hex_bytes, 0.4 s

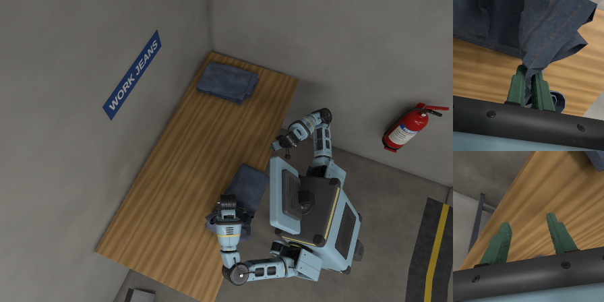R 295 1589 793, -22 94 27, -89 -8 -45, 50. L -7 1510 367, -8 100 -3, -38 -6 -92, 10. Base. Camera 2562, 0 90 43, 100 0 0

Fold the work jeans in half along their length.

8008008008008008008AA800800800800800800F308004C1800
